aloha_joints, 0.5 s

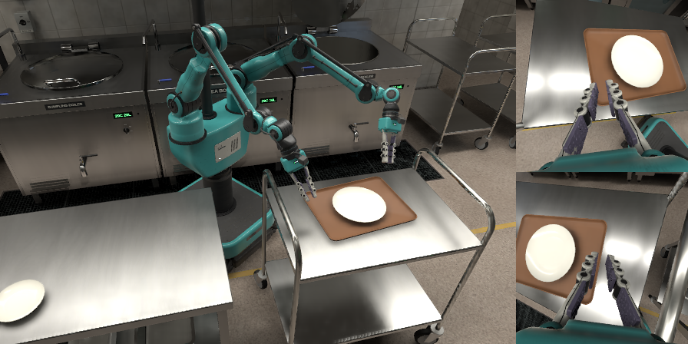R joints -1 33 136 0 56 35, 690 -168 819, 55 1 -84, -47 -82 -32, 17. L joints 15 59 115 38 77 -44, 801 231 817, 36 -52 -77, -47 -82 33, 17. Torso joints 27. Camera 1221 -1054 1699, -52 60 -61, 75 66 0
[0.267, 1.032, 2.007, 0.659, 1.353, -0.762, 0.15, -0.014, 0.571, 2.380, 0.002, 0.985, 0.618, 0.15, 0.027]

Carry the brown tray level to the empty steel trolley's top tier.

[0.269, 1.009, 2.004, 0.660, 1.356, -0.763, 0.15, -0.014, 0.548, 2.368, 0.002, 0.983, 0.619, 0.15, 0.027]
